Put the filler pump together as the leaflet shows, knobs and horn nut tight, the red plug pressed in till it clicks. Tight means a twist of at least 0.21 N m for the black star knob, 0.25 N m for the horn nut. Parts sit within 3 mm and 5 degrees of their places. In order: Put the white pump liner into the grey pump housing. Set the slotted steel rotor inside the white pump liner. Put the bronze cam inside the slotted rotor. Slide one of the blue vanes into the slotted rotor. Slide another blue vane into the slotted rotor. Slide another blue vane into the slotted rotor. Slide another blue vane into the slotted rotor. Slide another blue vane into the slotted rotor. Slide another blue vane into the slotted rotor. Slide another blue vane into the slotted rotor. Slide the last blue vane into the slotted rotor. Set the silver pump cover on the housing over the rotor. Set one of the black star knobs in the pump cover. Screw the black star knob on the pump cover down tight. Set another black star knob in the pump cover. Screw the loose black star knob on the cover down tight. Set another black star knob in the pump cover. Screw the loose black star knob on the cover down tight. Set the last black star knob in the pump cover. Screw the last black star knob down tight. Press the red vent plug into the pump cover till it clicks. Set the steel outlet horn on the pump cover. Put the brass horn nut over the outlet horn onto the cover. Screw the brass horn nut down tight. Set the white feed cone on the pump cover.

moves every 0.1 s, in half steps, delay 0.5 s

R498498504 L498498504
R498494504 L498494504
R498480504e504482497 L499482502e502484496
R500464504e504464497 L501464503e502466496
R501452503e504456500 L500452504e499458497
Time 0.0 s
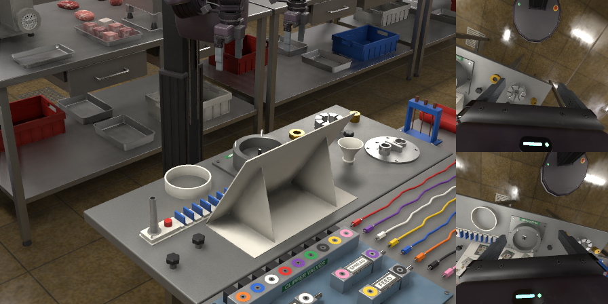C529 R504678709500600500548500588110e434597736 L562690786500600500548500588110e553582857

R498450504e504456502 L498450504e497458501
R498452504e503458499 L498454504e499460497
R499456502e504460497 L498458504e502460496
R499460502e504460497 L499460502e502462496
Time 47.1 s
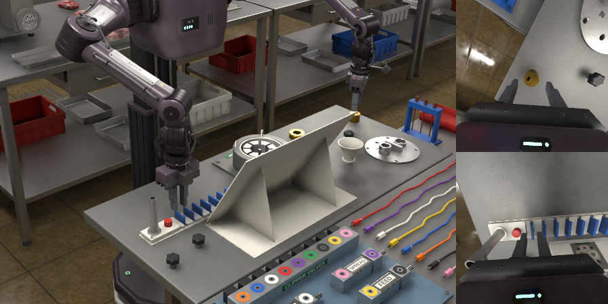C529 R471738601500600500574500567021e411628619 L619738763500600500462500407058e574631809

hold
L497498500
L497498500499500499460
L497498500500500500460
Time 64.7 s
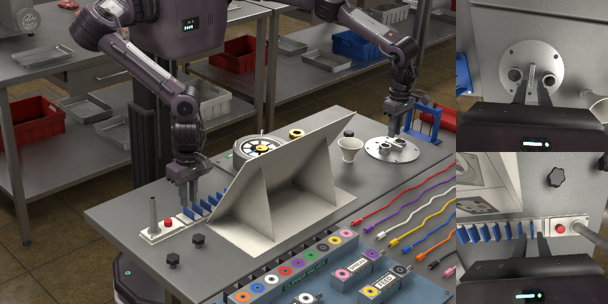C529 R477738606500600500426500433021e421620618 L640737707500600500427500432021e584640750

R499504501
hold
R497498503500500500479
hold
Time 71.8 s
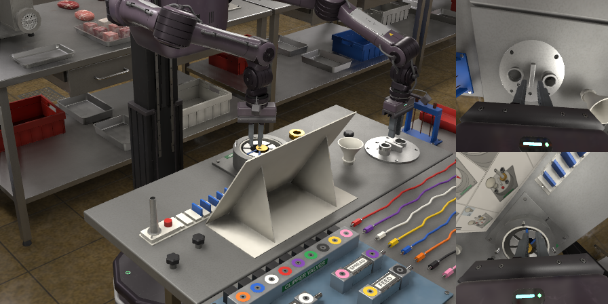C529 R523724663500600499400500497014e466622628 L640738708500600500427500432021e583640749

R417530397499460501500e409546488
R428530412499464501500e429538496
R448528438500474500500e457528500
R471524463499484499500e480526501
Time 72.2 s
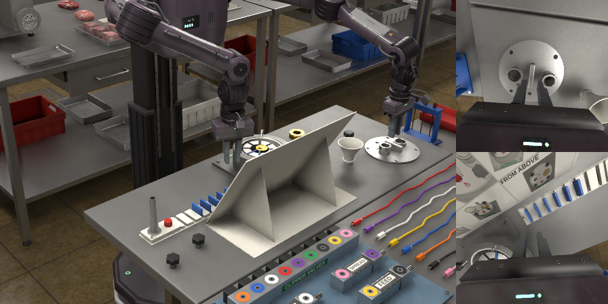C529 R504727639500600500406500465021e444617620 L640737707500600500427500432021e583640749

R488516484e496518499
R497510497499498501500
R500504503
hold
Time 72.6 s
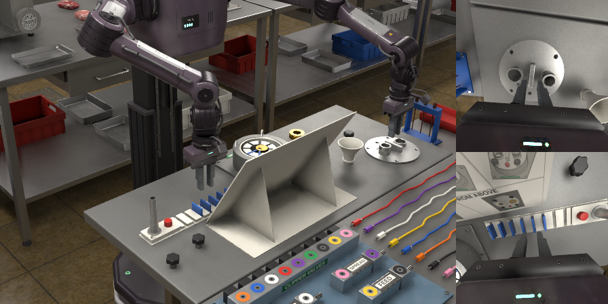C529 R485735614500600500422500437021e421625617 L639737707500600500427500432021e583640749

hold
hold
hold
hold
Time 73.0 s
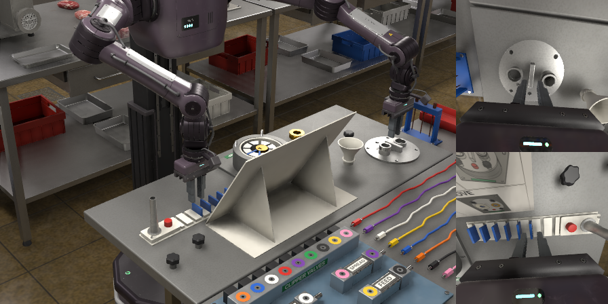C529 R482738610500600500426500433021e420628617 L640737707500600500427500432021e583640749

R500498503
hold
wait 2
R499512501
R499526501
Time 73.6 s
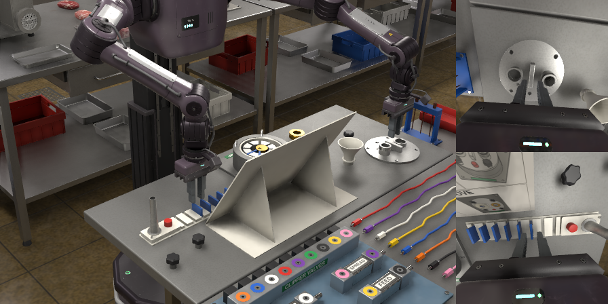C529 R482738611500600500426500433021e420628617 L640737707500600500427500432021e583640749

R499530501
R497526500
R497516500
hold
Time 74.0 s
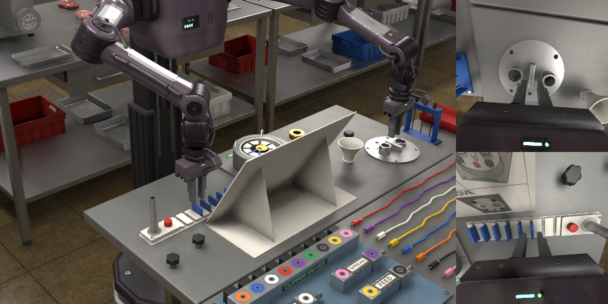C529 R483739611500600500426500433021e421628617 L640737707500600500427500432021e583640749

R497498503
R497498503501500499479
hold
hold
